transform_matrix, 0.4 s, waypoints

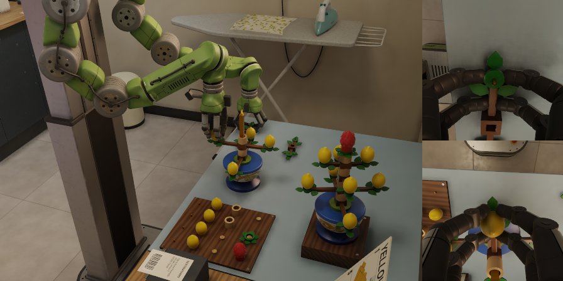R 384 -10 173, -1 0 -100, -7 100 0, 6, tips 19 -10 146, 18 12 146, -18 10 146, -18 -10 147. L 379 327 -4, 0 0 -100, 100 5 0, 15, tips 19 17 129, 18 -14 129, -18 -11 129, -18 11 129. Base. Camera 887 -1132 899, -36 77 -52, 92 39 -5
right matrix: -0.998 -0.069 -0.006 0.384 -0.069 0.998 -0.001 -0.010 0.006 -0.001 -1.000 0.173; gripper: 0.006; thumb: 0.019 -0.010 0.146; index: 0.018 0.012 0.146; middle: -0.018 0.010 0.146; ring: -0.018 -0.010 0.147
left matrix: -0.049 0.999 -0.002 0.379 0.999 0.049 -0.001 0.327 -0.001 -0.002 -1.000 -0.004; gripper: 0.015; thumb: 0.019 0.017 0.129; index: 0.018 -0.014 0.129; middle: -0.018 -0.011 0.129; ring: -0.018 0.011 0.129
base: 0.000 0.000 0.000

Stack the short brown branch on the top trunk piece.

right matrix: -0.998 -0.070 -0.002 0.384 -0.070 0.998 -0.001 -0.009 0.002 -0.001 -1.000 0.163; gripper: 0.004; index: 0.018 0.011 0.145; ring: -0.018 -0.010 0.146
left matrix: -0.050 0.999 -0.003 0.379 0.999 0.050 0.001 0.327 0.001 -0.003 -1.000 -0.004; gripper: 0.000; thumb: 0.019 0.006 0.123; index: 0.018 0.004 0.119; middle: -0.018 0.004 0.119; ring: -0.018 -0.006 0.118
